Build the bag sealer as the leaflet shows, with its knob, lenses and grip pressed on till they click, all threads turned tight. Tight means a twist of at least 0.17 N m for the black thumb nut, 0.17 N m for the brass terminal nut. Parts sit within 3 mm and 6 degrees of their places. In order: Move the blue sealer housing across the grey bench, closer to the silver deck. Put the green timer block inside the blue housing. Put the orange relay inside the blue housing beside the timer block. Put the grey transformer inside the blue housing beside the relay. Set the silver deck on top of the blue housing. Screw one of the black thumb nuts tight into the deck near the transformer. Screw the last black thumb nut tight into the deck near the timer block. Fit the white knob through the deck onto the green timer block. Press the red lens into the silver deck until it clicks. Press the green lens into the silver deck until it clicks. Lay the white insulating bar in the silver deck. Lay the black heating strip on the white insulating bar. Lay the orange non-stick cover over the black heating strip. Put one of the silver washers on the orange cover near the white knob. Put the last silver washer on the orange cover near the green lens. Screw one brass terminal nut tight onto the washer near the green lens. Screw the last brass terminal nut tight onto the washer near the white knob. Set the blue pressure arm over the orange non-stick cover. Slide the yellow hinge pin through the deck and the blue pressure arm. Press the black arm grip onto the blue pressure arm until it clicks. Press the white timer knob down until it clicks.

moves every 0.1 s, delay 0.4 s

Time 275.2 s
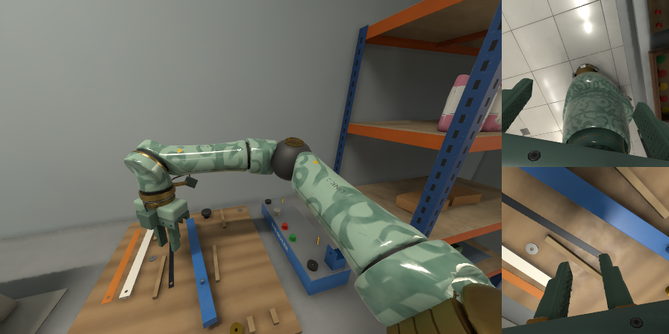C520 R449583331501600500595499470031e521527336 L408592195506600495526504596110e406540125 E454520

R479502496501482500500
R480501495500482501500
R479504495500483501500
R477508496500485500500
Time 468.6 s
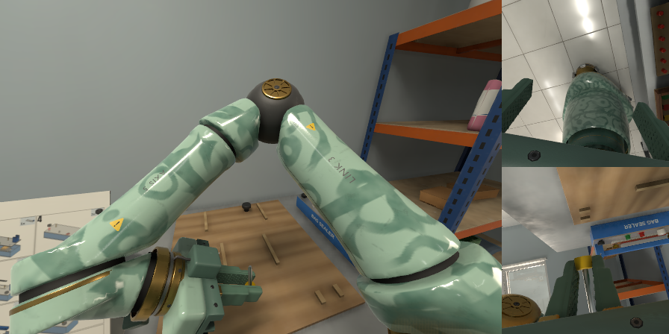C520 R503568297579553531463500593017e510502317 L408592195506600495526503596110e407539126 E454520

hold
hold
R500498500499500503500
R501497501497501507500
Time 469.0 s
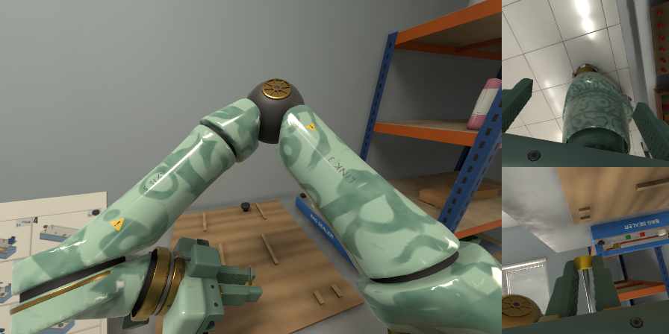C520 R503568297579553531463500593017e510502317 L408592195506600495526503596110e406539125 E454520

R501496503495501511500
R501495504494501514500
R500494503494501516500
R500493503494501517500
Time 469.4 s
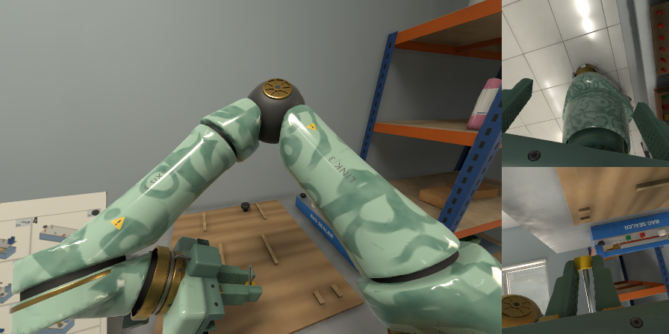C520 R503567297577556531463500593017e513502319 L408592195506600495526503596110e406539125 E454520

R500493503494501516500
R501493503494501516500
R501493504494501517500
R501493504494502517500
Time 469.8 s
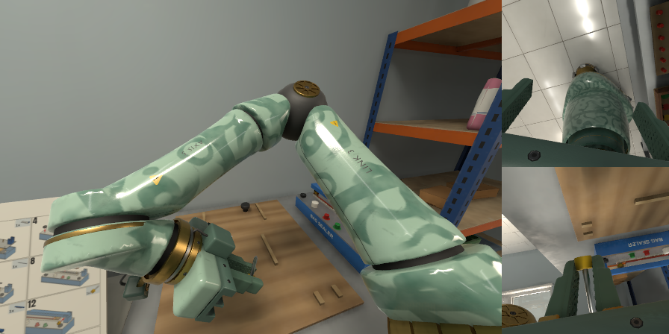C520 R503565299563574524465500594017e526502326 L408592195506600495526503596110e406539125 E454520

R501493504494502516500
R501494504494501516500
R502494504494501517500
R503494504494501517500
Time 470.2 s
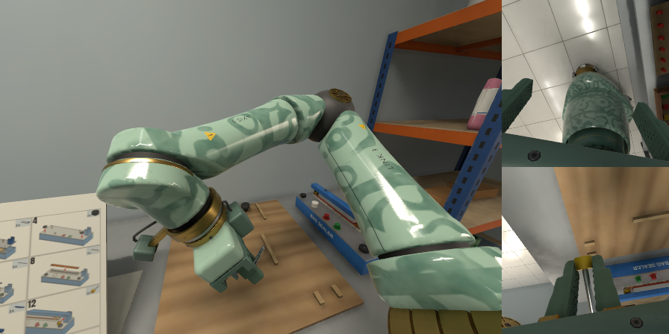C520 R503562300542589515467500594017e542506332 L408592195506600495526503596110e406539125 E454520

R503494504494501517500
R503494504494501517500
R503494504494501517500
R504494504495501517500
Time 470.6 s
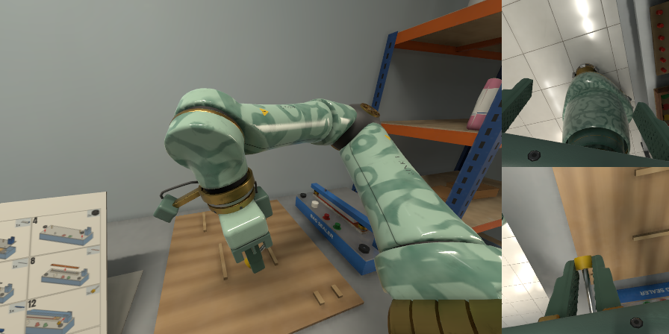C520 R504560302518598506469500595017e558513335 L408592195506600495526503597110e406539125 E454520

R505495504495501517500
R507496505495501516500
R517498510495501513500
R530500515496501510500
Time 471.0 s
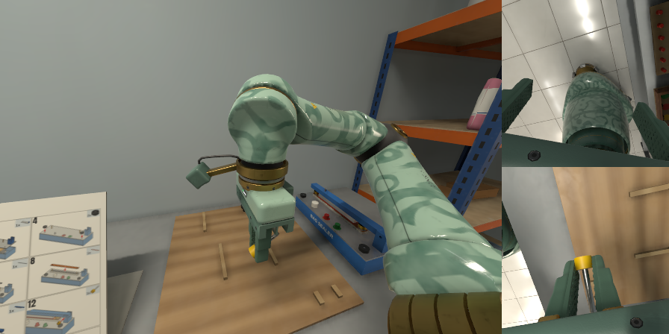C520 R505557304493600497470500596017e574523335 L408592195506600495526503597110e406539125 E454520

R540504518498500507500
R545509519499500505500
R547512519499501504500
R548513519499501504500e532542460
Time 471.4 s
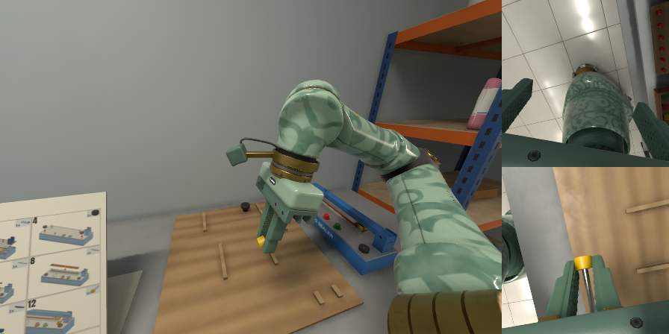C520 R511556307471595491472501596017e592537329 L408592195506600495526503596110e406539125 E454520

R548513519499500504500e525536460
R547513518499500503500
R547513519499500503500
R547512519499500504500
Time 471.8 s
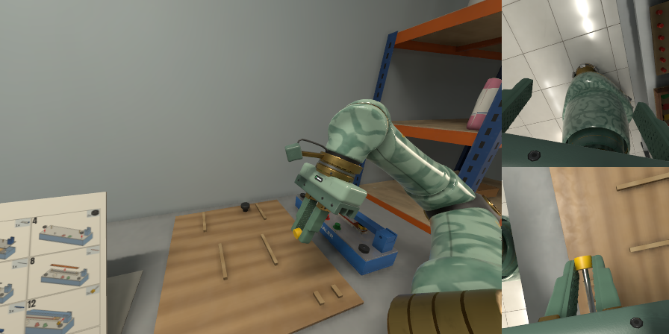C520 R530560315461592489473500596017e609556312 L408592195506600495526503597110e406539125 E454520

R548513519499501504500e515502461
R546515519499501504500e511498467
R539522516499500502500e508497474
R530530512e505501479
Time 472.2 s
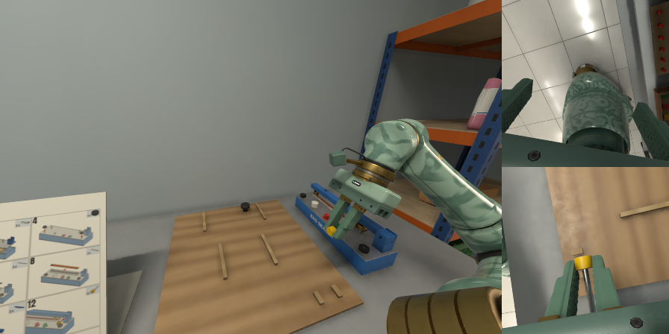C520 R550566323455588487473500596017e619564293 L408592195506600495526503597110e406539125 E454520

R517530508500500500500
R506524503
R501513501
hold
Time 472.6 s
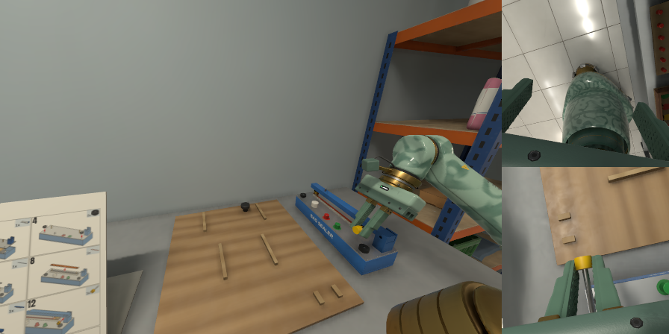C520 R568574330450585486473500596017e622564280 L408592195506600495526503597110e406539125 E454520

hold
hold
R505501501
R510502502
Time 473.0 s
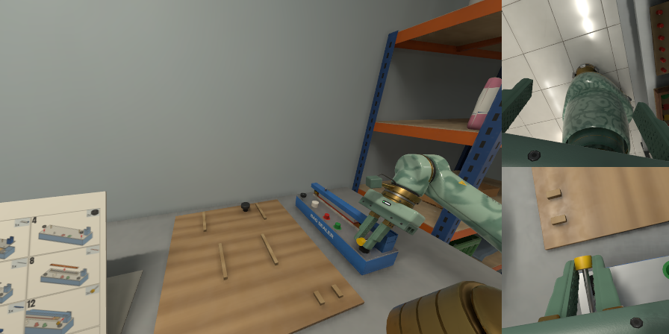C520 R571583331449585486473500596017e622566278 L408592195506600495526503597110e406539125 E454520

R510501503
R507500502
R506500502
R506500501
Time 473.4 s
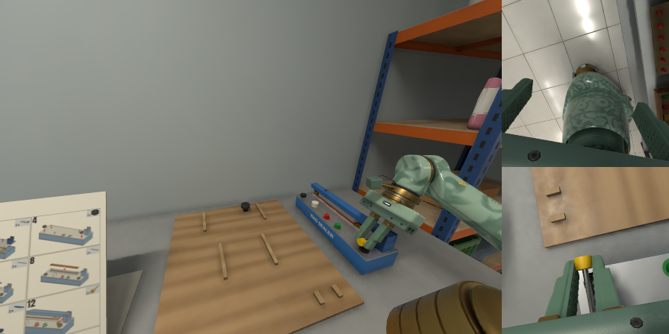C520 R573583332450585486473500596017e623565277 L408592195506600495526504596110e406539125 E454520

R506500501
R507499502
R508499502
R507500502
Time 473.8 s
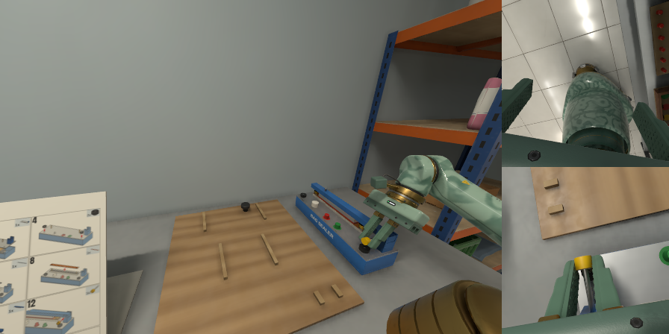C520 R576583333450585486473500596017e623563277 L408592195506600495526504596110e406539125 E454520

R505500501
hold
hold
hold
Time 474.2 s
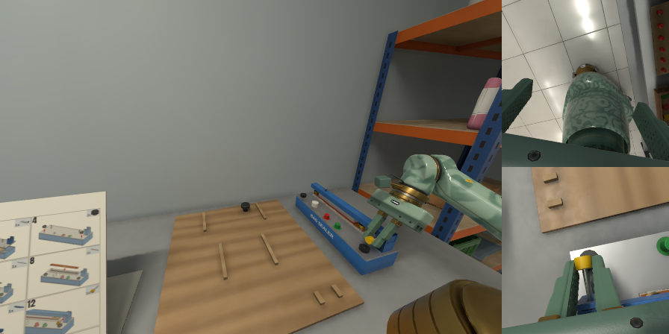C520 R579583333450585486473500596017e623562276 L408592195506600495526504596110e406539125 E454520

R500499500500500500511
hold
hold
R500500499
R500500499500500499500
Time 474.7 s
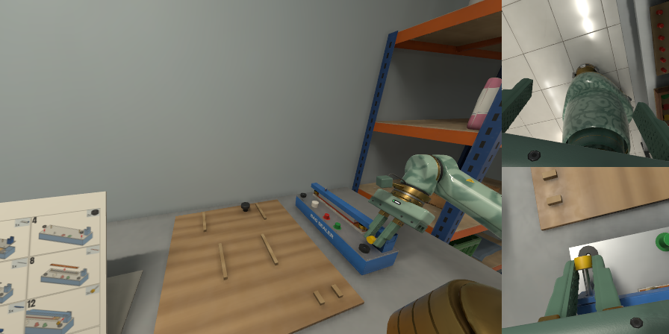C520 R580583333450585486473500596018e623561276 L408592195506600495526504596110e406539125 E454520

R499500499500500497500
R498500500501500494500
R497500499503500492500
R495500498504500489500e500498503
R494500498504500486500e500495506
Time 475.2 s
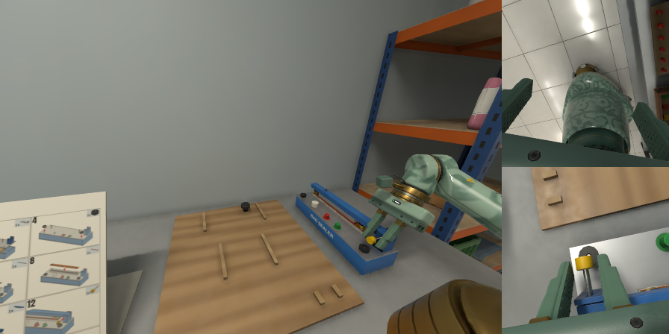C520 R579583333451586486473501596028e623561276 L408592195506600495526504596110e406539125 E454520

R494499499505500484500e500491508
R494499498505500484500
R494499498504500485500
R495499498504500486500
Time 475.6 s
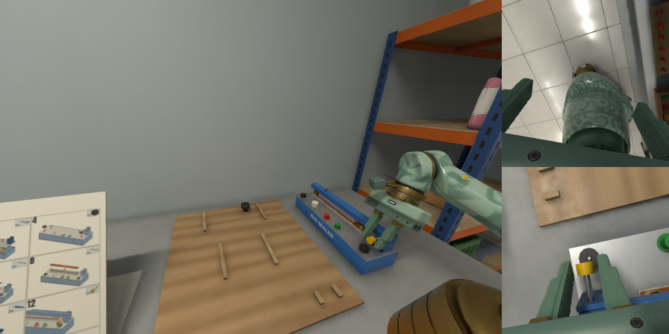C520 R578584333464593489473500596028e623559278 L408592195506600495526504596110e406539125 E454520

R496499499504500488500
R497499499503500491500
R498499499502500494500
R499500499501500496500
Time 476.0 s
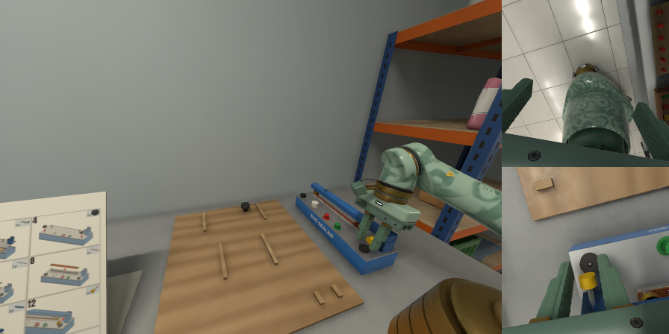C520 R575583332487599496474501596028e623554282 L408592195506600495526504596110e406539125 E454520

R499500499
hold
hold
R500499500500500500473
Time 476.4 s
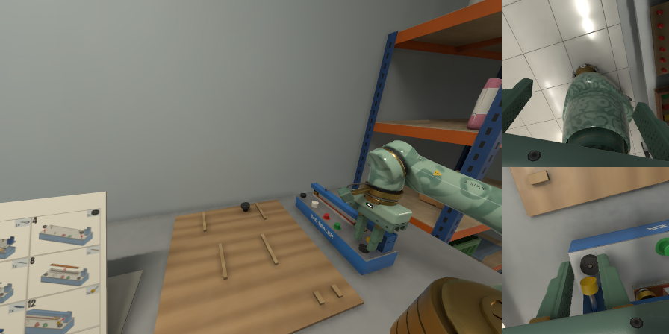C520 R574583332499600500473500596028e623551284 L408592195506600495526504596110e406539125 E454520

hold
hold
hold
R501500500
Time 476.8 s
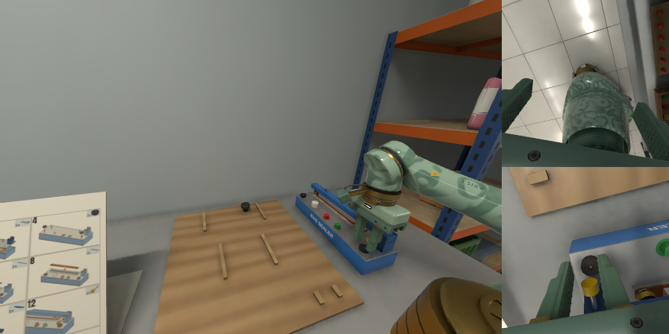C520 R574583332500600500473500596028e623550285 L408592195506600495526504596110e406539125 E454520

R505500501
R508500502
R509499502
R509499502
R510500502
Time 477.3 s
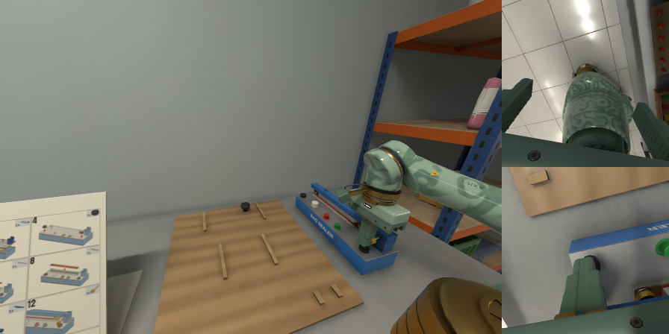C520 R574583332500600500473500596000e623550284 L408592195506600495526504596110e406539125 E454520

R510500502
R509500502
R508500502
R505500501
